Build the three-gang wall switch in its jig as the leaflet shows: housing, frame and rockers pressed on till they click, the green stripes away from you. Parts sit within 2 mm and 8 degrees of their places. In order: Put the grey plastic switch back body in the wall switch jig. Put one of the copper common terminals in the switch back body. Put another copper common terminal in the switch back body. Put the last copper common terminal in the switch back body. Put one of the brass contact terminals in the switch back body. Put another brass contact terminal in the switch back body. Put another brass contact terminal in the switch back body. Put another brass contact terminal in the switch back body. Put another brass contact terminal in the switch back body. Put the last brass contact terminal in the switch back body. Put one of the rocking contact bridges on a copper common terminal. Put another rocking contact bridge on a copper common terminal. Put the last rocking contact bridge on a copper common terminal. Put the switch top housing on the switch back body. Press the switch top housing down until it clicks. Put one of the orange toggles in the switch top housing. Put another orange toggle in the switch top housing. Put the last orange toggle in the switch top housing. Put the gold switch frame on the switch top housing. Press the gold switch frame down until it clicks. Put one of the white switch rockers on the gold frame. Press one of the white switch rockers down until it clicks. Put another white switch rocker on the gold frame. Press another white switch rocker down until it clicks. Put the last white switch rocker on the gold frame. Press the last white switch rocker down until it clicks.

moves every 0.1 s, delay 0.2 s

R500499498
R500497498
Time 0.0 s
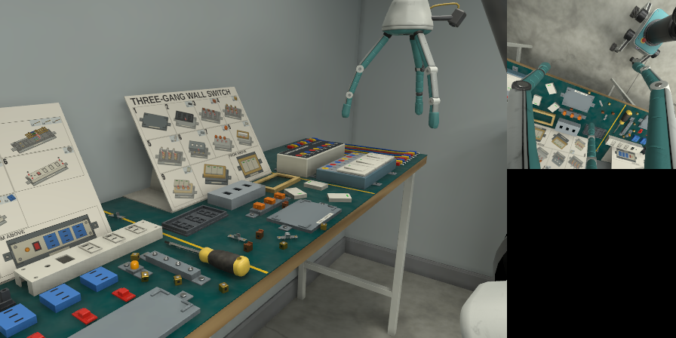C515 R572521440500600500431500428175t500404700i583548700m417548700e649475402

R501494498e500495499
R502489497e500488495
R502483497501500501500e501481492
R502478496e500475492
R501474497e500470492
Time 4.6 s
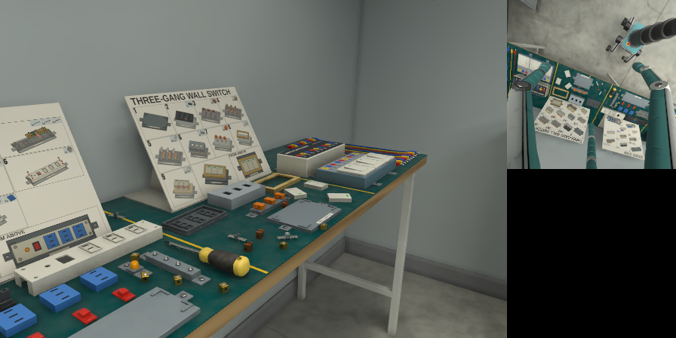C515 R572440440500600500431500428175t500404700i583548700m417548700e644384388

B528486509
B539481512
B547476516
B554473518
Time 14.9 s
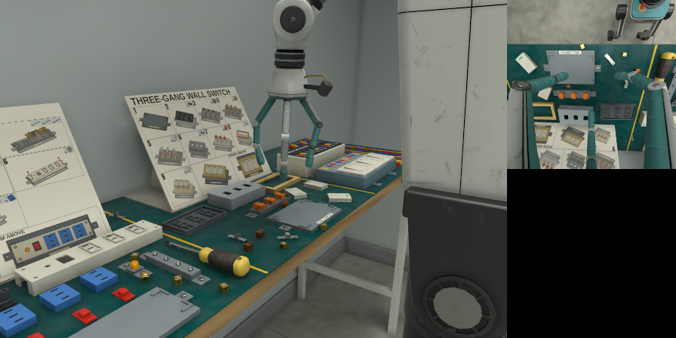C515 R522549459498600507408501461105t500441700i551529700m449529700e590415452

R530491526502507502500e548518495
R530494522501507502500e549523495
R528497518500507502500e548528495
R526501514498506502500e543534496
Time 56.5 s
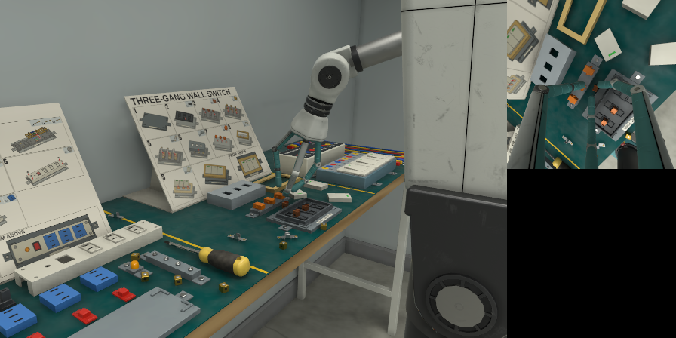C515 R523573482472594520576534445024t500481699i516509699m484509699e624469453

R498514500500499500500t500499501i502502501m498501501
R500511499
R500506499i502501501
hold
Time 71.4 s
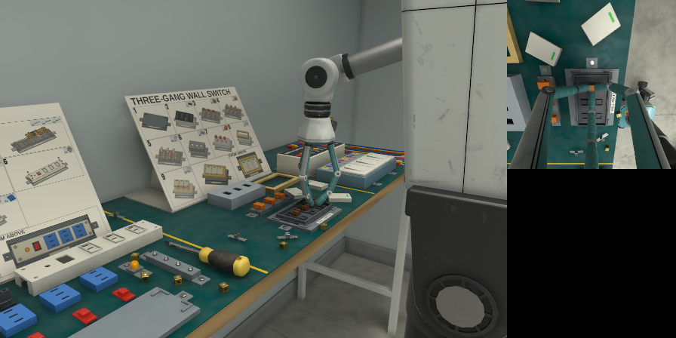C515 R539577476500600500540500408007t500490699i509506700m494504699e620473455

hold
hold
Rt501508498i490490495m505496498
Rt500503499i496496498m502498499
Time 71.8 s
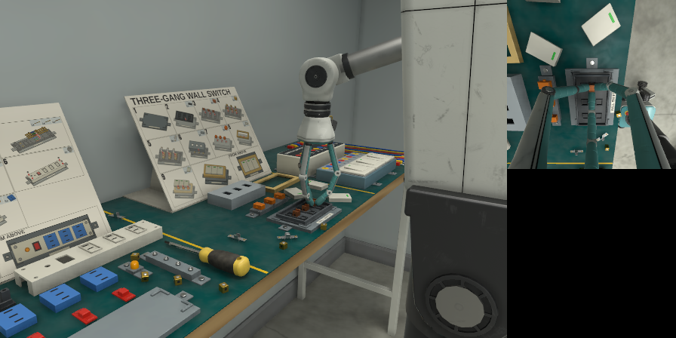C515 R539577476500600500540500408007t500490699i509506700m493504700e620473455

Rt500499500i501500500m500501500
Ri501501500m499501500
Rt500498500i501501500m498501500
Rt500498500i502501500m498501500
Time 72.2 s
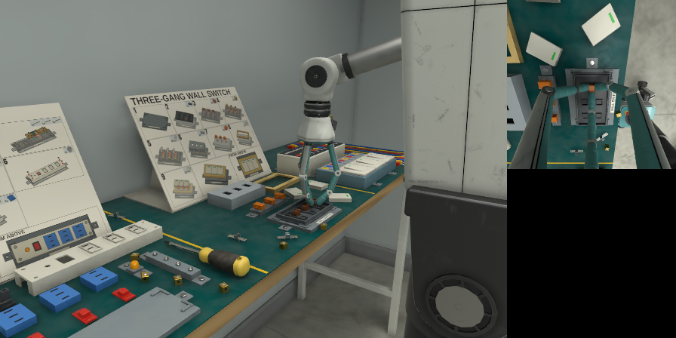C515 R539577476500600500540500408009t500488700i511507700m493505700e620473455

Rt500496500i504502500m495502500
Rt500496500m494503500
Ri503501499
Ri501500499
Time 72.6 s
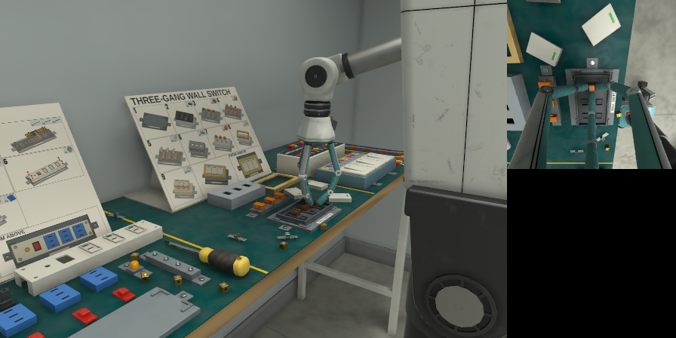C515 R539577476500600500540500408019t500484700i514509700m488507700e620473455

hold
Rm499500500
hold
R500495498
R500491498
R500488498
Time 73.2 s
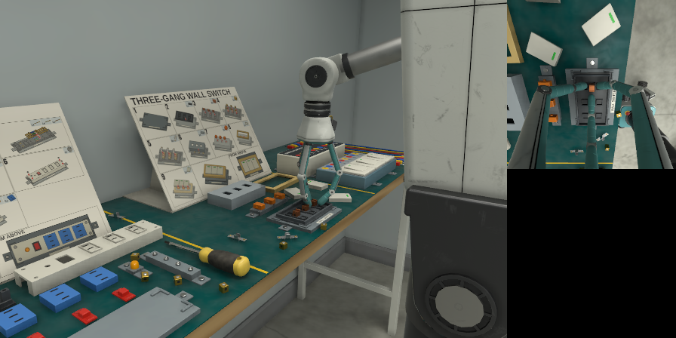C515 R539577476500600500540500409022t500483700i515509699m485509700e620473455

R500488498
R500491499
hold
hold
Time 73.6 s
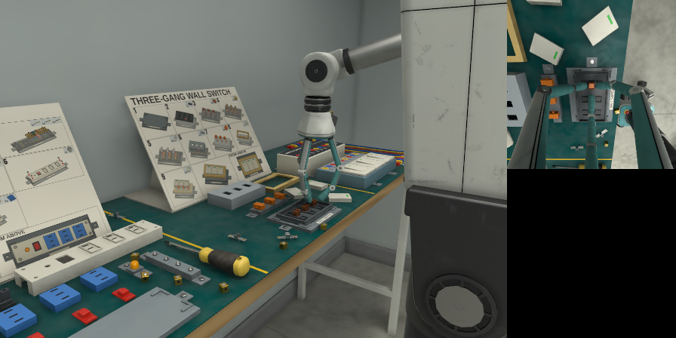C515 R539574475500600500540500409022t500483700i515509699m485509700e621471455

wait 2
R500492497500498500500t500497500i502501500m498501500
R498486492500496500500
R492483480500493500500
R485486465500491500500
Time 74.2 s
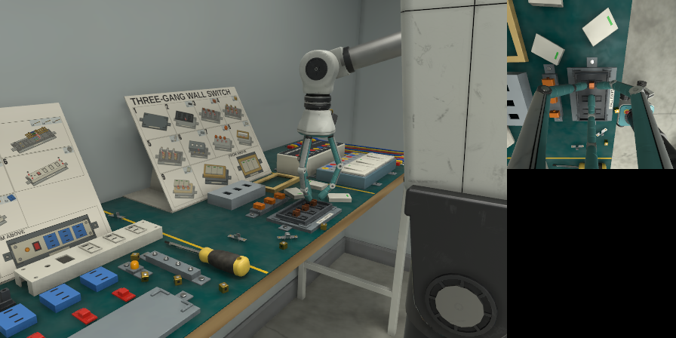C515 R539573475500600500541500409025t500481700i516510699m484509700e621471454

R477492449500489500500
R472496437500488500500
R469498429500487500500
R468499427500486500500
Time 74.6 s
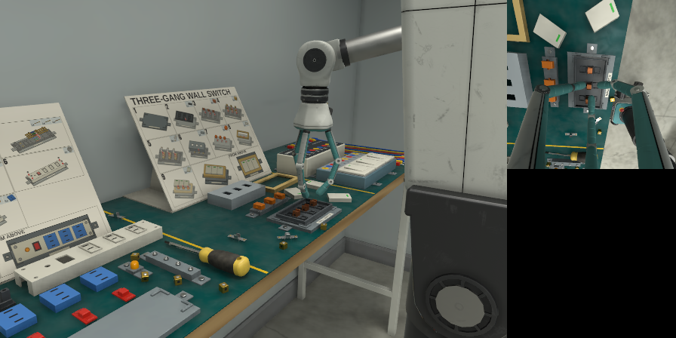C515 R534569464500600500551501414027t500480700i517510699m483510700e618473456

R470499431499486499500
R473500438499487499500
R478502450499489500500e469520506
R484505461500490500500
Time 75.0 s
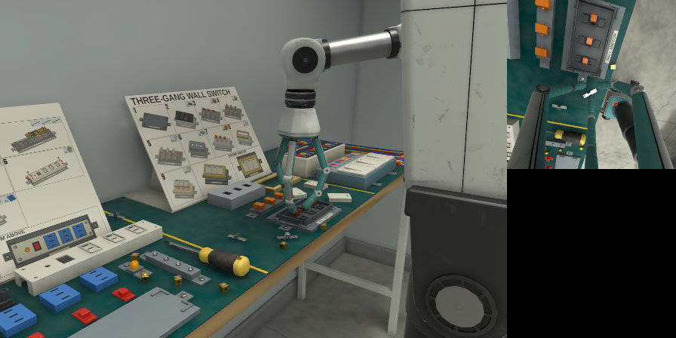C515 R523569440500600500564500423027t500480700i517510699m483510700e607483459

R490508475500492500500
R495511486
R498508494500497500500
hold
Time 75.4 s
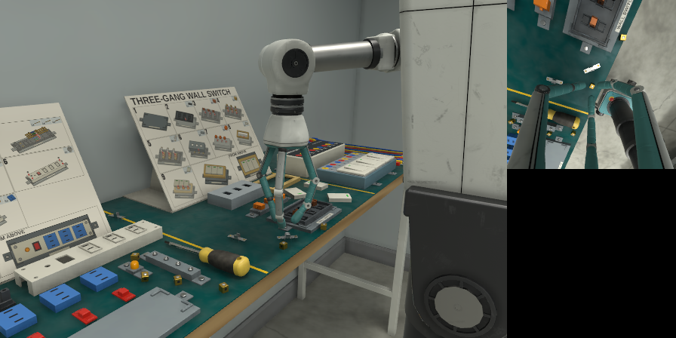C515 R518571428500600500572500431027t500480700i517510699m483510700e599488460

hold
hold
hold
R501499499
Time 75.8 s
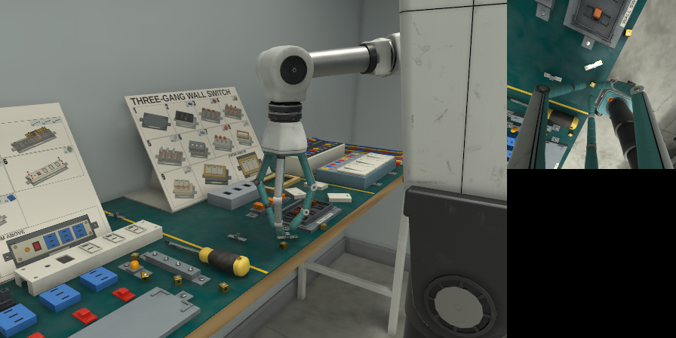C515 R518573428500600500573500432027t500480700i517510699m483510700e599488460

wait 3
R500506499
R500512499500499500500
R500517499
R500517498
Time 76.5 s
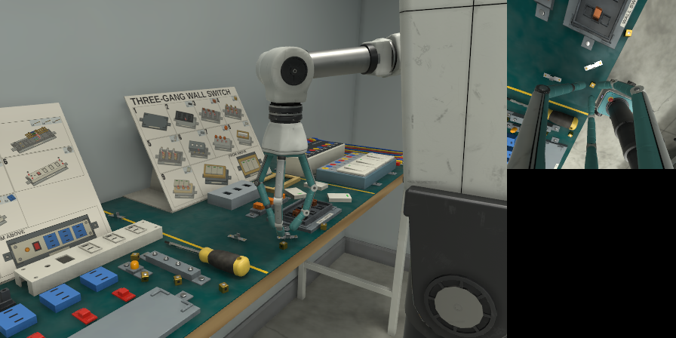C515 R518574428500600500573500432027t500480700i517510699m483510700e599489460

R500515498
R500511499
R501506499
hold
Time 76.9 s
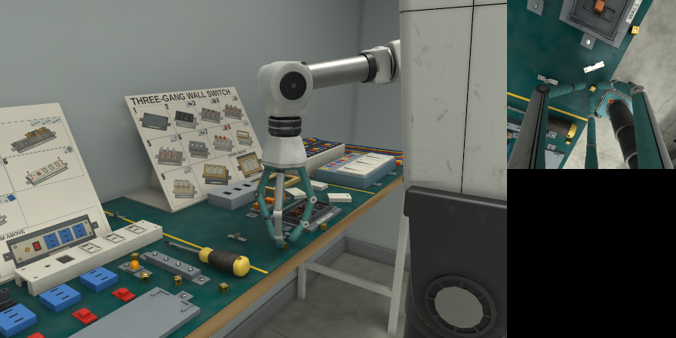C515 R518580428500600500574500433027t500480700i517510699m483510700e599491459

hold
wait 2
Rt500506500i496497500m505497500
hold
Rt500506500i496497500m505497500
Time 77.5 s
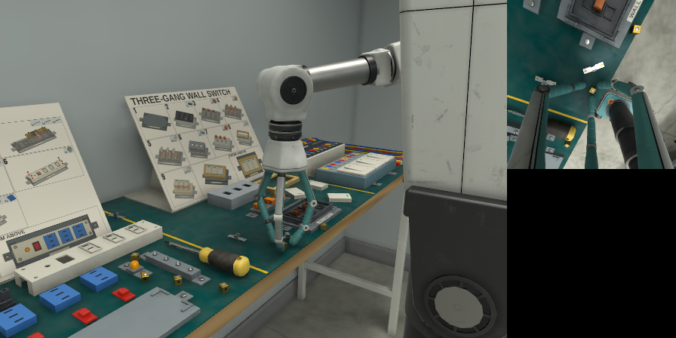C515 R518581428500600500574500433027t500480700i517510699m483510700e599491459

Rt500506500i496498500m505497500
Rt500506500i496498500m505497500
Rt500506500i496498500m505497500
Rt500506500i500500499m501500499
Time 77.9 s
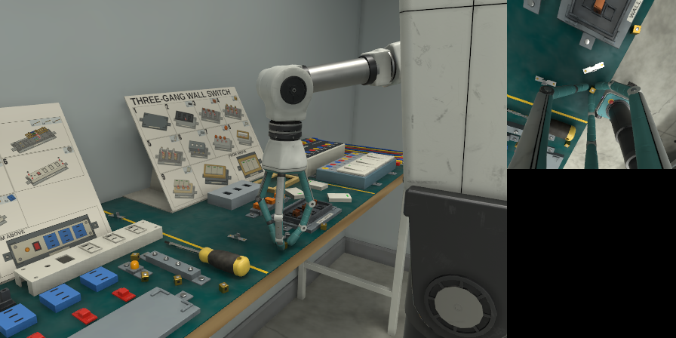C515 R518581428500600500574500433012t500489700i512507700m489506700e599491459

Rt500503498i495498498m506497497
Rt500505497i491495496m510495495
Ri490495497
Rt500503499m509496497
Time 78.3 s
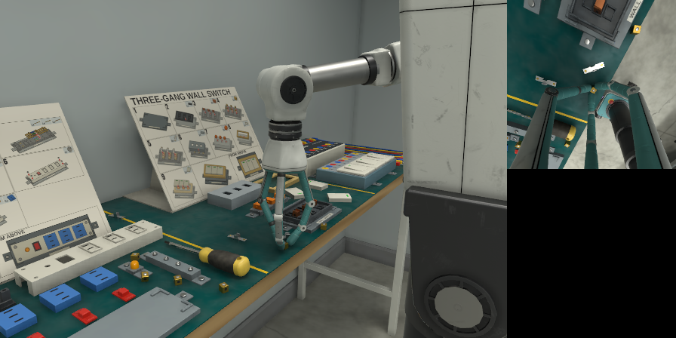C515 R518581428500600500574500433008t500493699i512507699m490505700e599491459

Ri492497498m509497498
Rm509498498
hold
hold
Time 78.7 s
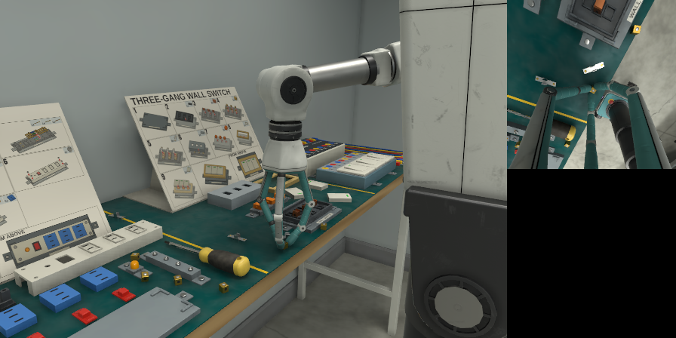C515 R518581428500600500574500433007t500493699i511506699m491504700e599491459

R500488499500499500500
R500478499i491497497
R501469504500498500500
R502469510500498500500
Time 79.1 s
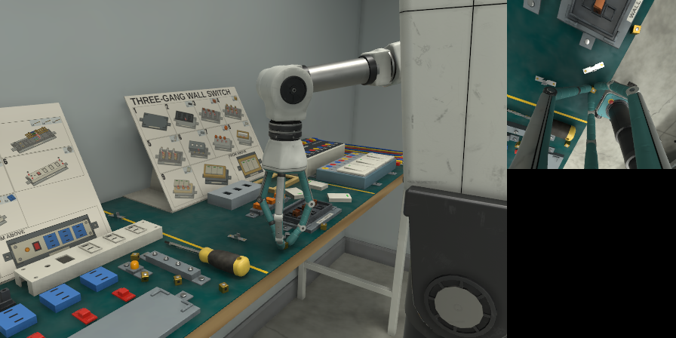C515 R518579428500600500574500433007t500493699i512506700m491504700e599490460

R504474521500497500500
R506481532500497500500
R509489546500496500500
R510494556500496500500
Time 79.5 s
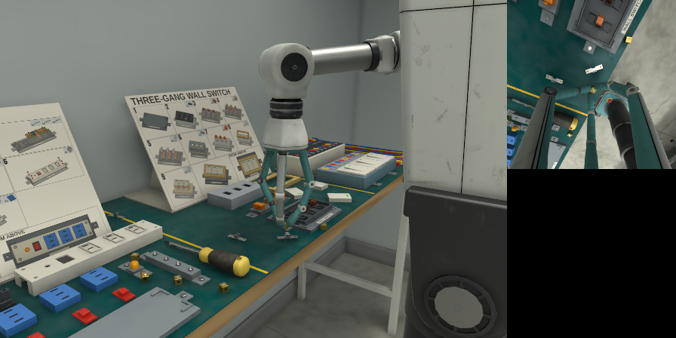C515 R519570432500600500576500435007t500493699i511506700m491504700e603485460

R510499560500496500500
R510502557500496500500
R509507546501497500500
R506512533t500502500i490498497m510499497
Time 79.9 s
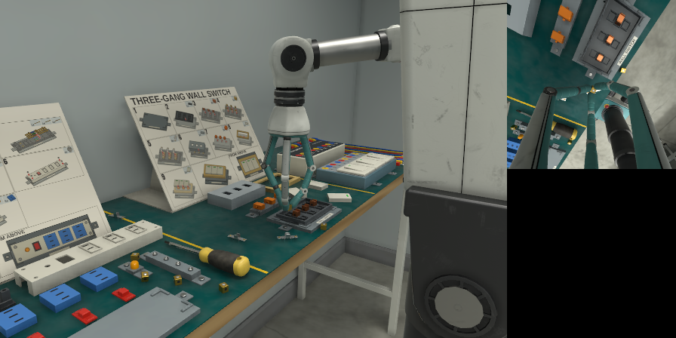C515 R522568451500600499579499439007t500493699i511506700m491504700e609480459

R504516518501499500500
R502516508
R501511501t500502499
R500505499
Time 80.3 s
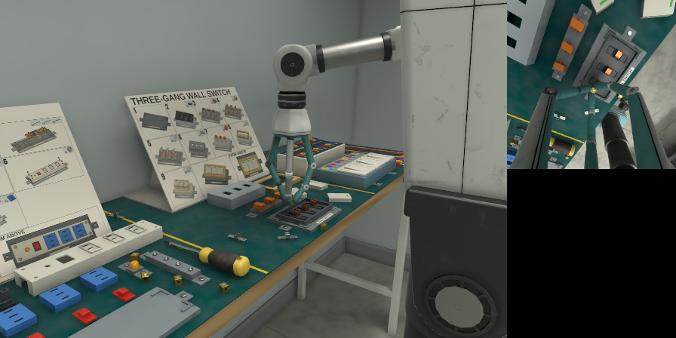C515 R524573462500600499580500440007t500493699i511506700m491505700e610480458

hold
hold
hold
hold
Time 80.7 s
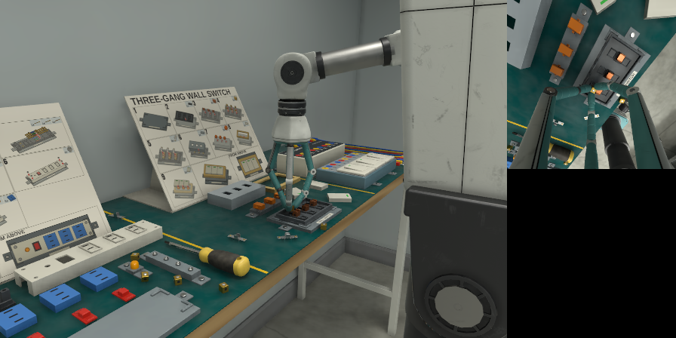C515 R524575462500600500580500440007t500493699i511506700m491505700e610481458

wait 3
R500499499
R500500500t500501500
R500501500
R500503500
R500504499
R500504498
R500504498
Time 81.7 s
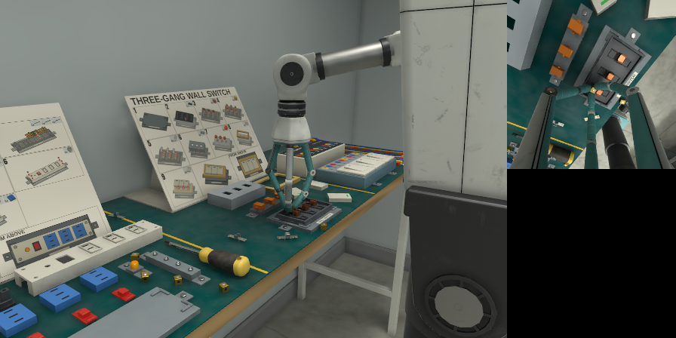C515 R524576463500600500580500440007t500493699i511506700m491505700e610481458

R500504498
R500503498
R500502498
R500499499
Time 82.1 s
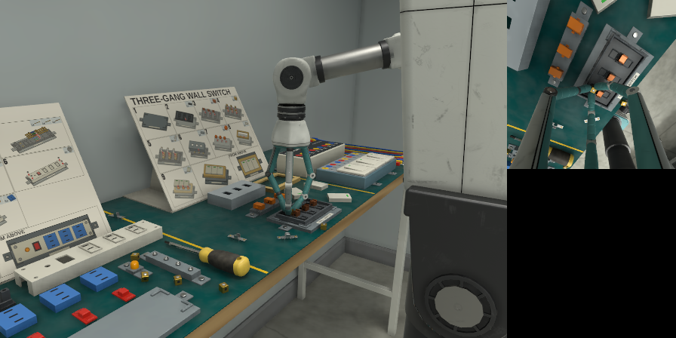C515 R524578463500600500580500440007t500493699i511506700m491505700e609482458

hold
hold
hold
hold
hold
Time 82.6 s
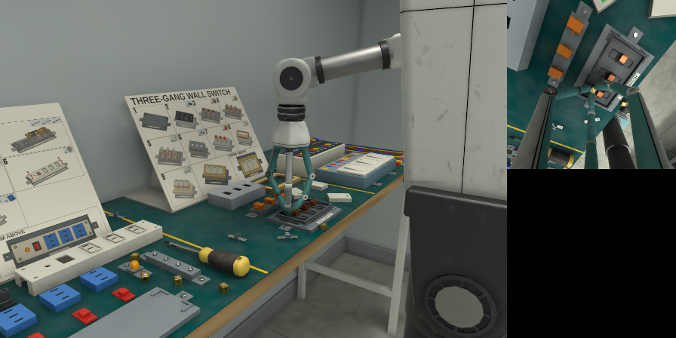C515 R524578463500600500580500440008t500493699i511506700m491505700e609482458

Ri493499498m507499498
Rt500501500i498500500m502500500
Rt500499500i501500500m499500500
Rt500498500i501501500m499501500
Rt500497500i502501500m499501500
Rt500497500i502502500m498502500
Rt500491500i505503500m495503500
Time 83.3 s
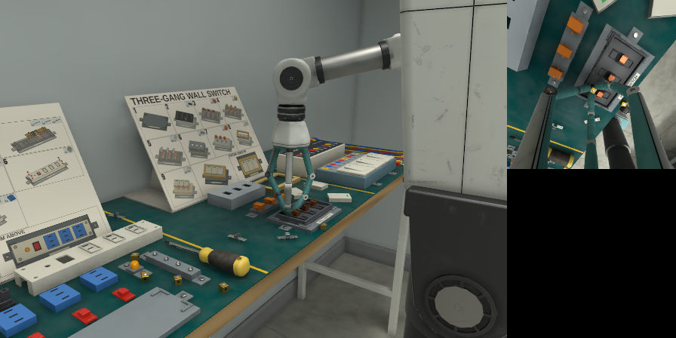C515 R524578463500600500580500440011t500492699i513507700m489505700e609482458

Rt500490500i503502499m496503499
Rt500489501i501501500
Rt500490502i498499500
Rt500490502
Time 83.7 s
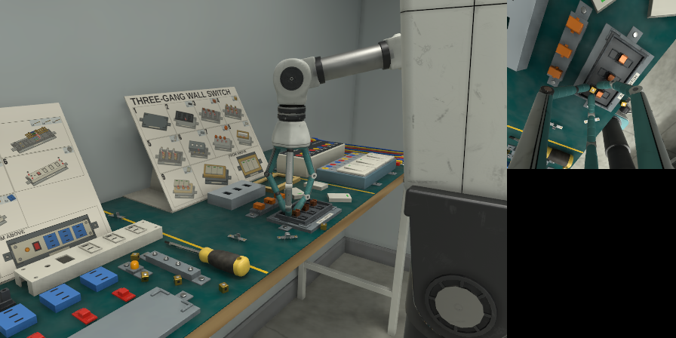C515 R524578463500600500580500440020t500488698i517509699m485508700e609482458

Rt500489503
R498498499t500489503
R498495500t500488503
R498492500t500488503
R498490500t500488503
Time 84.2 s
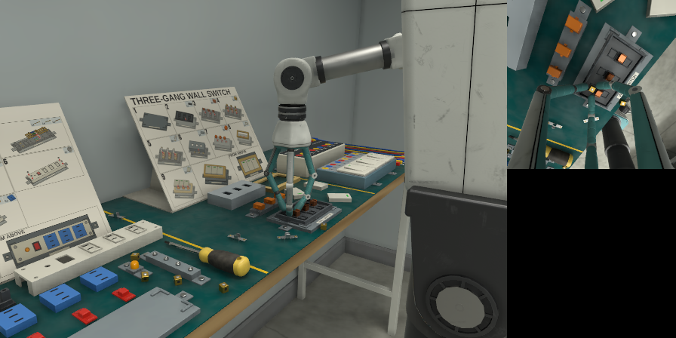C515 R524577462500600500580500440022t500483699i515508700m485509699e610481458

R500490499t500500501
Rt500507499
Rt500508498
hold
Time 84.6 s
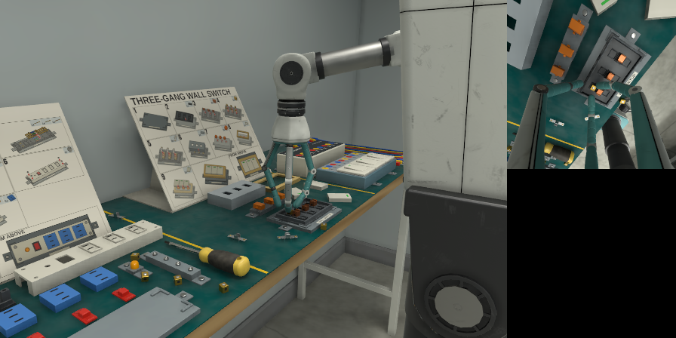C515 R524574463500600500580500440026t500477701i515508700m485509699e610481458

hold
Rt500501500
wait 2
R500497498t500499500i501501500m499500500
R500489498500499500500t500498500i502501500m498501500
R499480497
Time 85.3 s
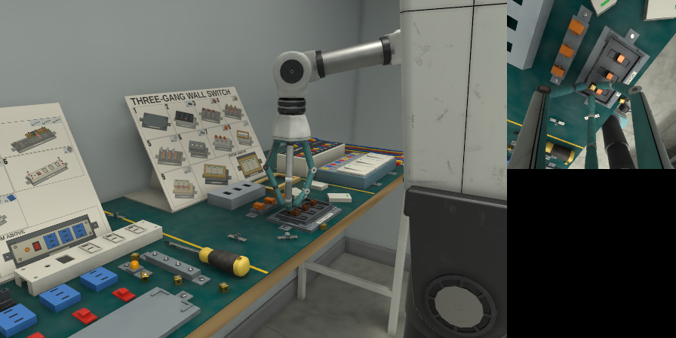C515 R524574463500600500580500440022t500482699i515508700m485509699e610480458

R497473493500498500500
R495472485500497500500
R490477474500496500500
R485484463500496500500
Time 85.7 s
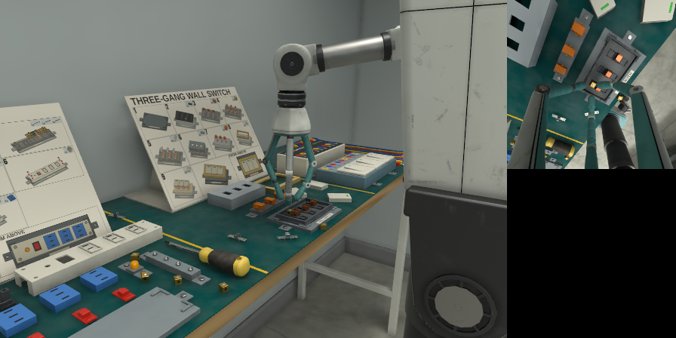C515 R523568462500600500581500442026t500481699i517509700m483510699e610479459

R479491450500496500500
R474496440500495500500
R471498431500495500500
R470498428500494500500
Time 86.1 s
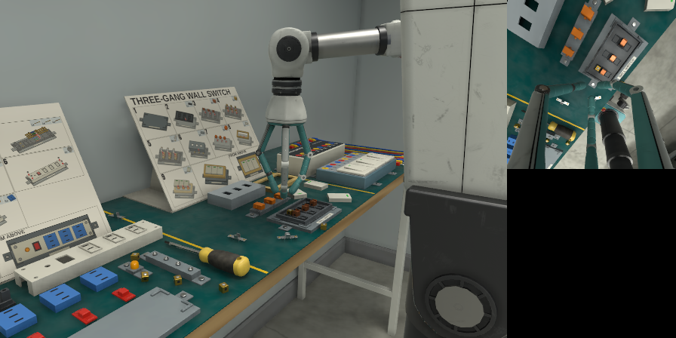C515 R518563449500600500584500446026t500481699i517509700m483510699e604482460

R469498426500494500500e447527503
R469499425500494500500
R469499425500495500500
R470499427500495500500
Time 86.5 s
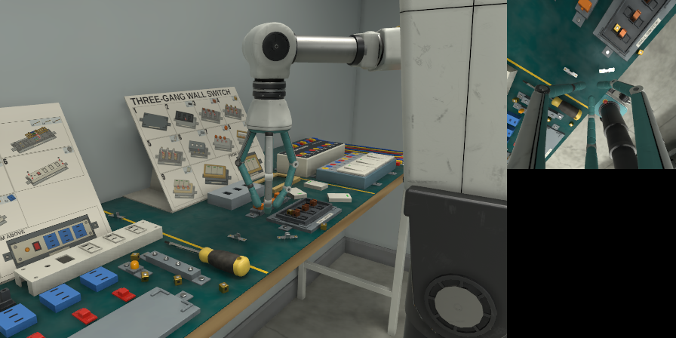C515 R508563426500600500587500451026t500481699i517509700m483510699e586492461

R472499433500495500500
R476501440500495500500
R481505452
R486509463500497500500
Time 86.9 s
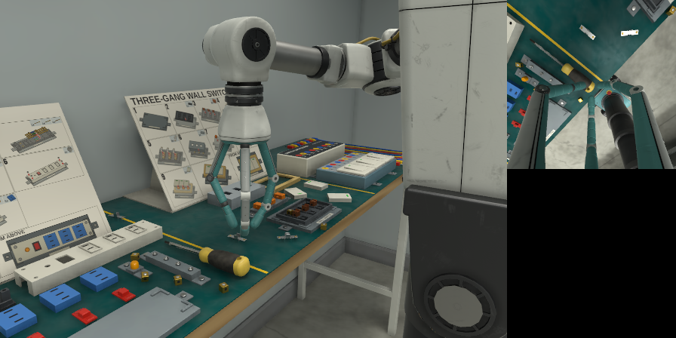C515 R498563402500600500590500457026t500481699i517509700m483510699e562502457

R492513478
R496514489
R499510496
hold
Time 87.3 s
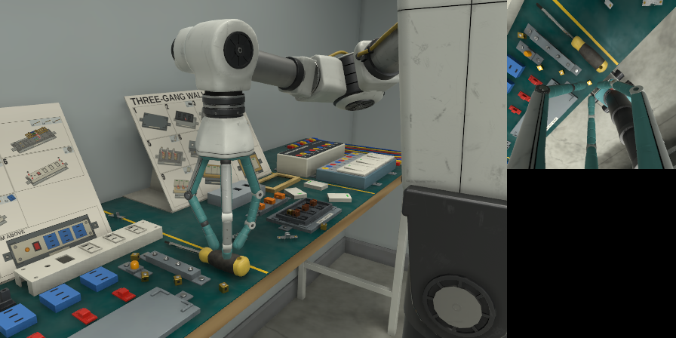C515 R493567390500600501592500460026t500481699i517509700m483510699e554507453

hold
hold
hold
hold
hold
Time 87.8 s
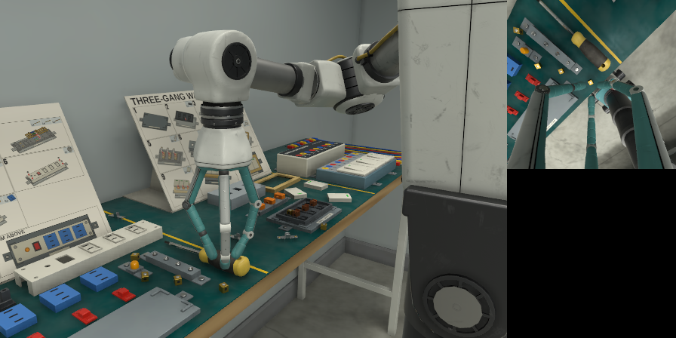C515 R493569390500600500592500460026t500481699i517509700m483510699e554508453

R501508499
R501518498
R501526498
R500527498
R500523499
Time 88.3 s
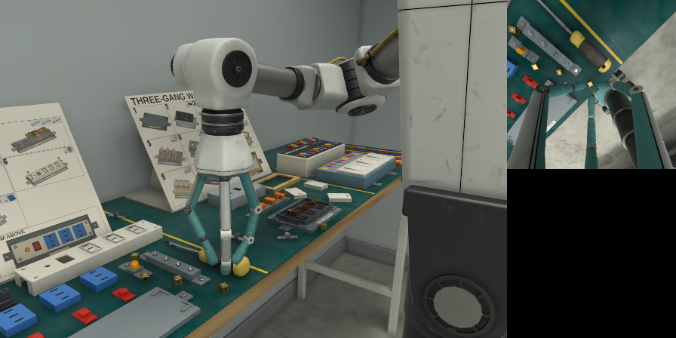C515 R493574390500600500592500460026t500481699i517509700m483510699e555510452

R500517499
R501509499
hold
hold
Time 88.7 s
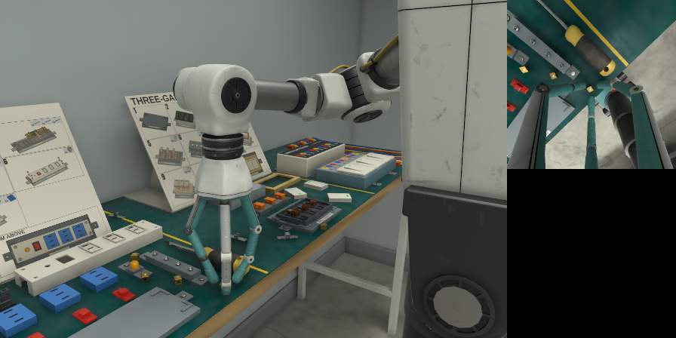C515 R493580390500600500592500460026t500481699i517509700m483510699e557512451

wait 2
Rt500505500i495497500m504498500
hold
Rt500505500m504498500
Rt500505500i495497500m504498500
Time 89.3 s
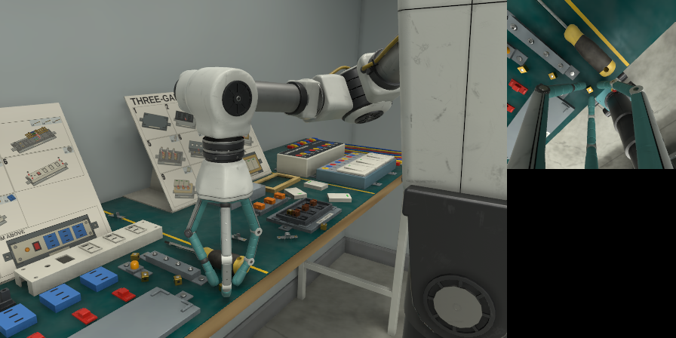C515 R493581390500600500592500460021t500483699i514508700m485509699e557512451

Rt500505500i495497500m504498500
Rt500505500i495497500m504498500
Rt500499500i495497500m499500500
R500500499i495497500
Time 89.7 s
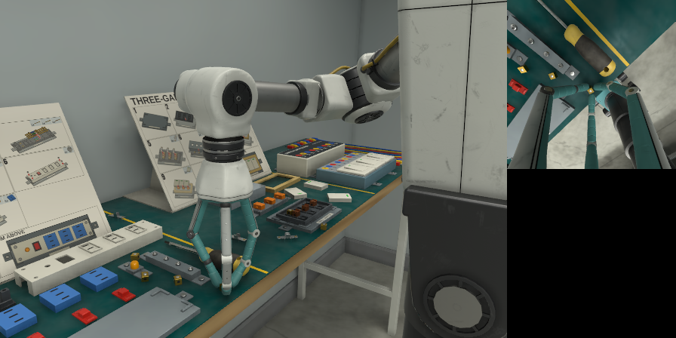C515 R493580390500600500592500460011t500488700i508505700m488508700e557512451

Rt500505498i495497498m506496498
Rt500507498i496498497
hold
Ri497498498m505495498
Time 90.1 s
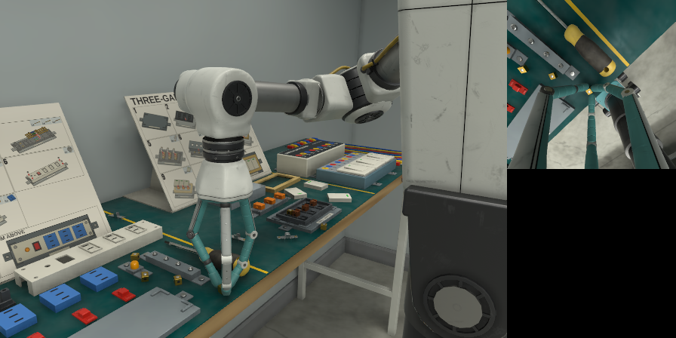C515 R493581390500600500592500460007t500489699i504502699m489507700e557512451

Rt500504499
hold
hold
R500489498
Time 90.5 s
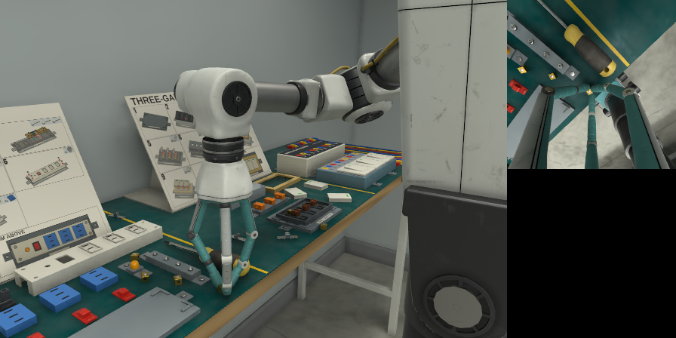C515 R493581390500600500592500460006t500490699i504502698m489507700e557512451

R500478499500501500500t500505499m506495498
R500467500500502500500
R502462503500504500500m507495497
R506464508500507500500t500505498
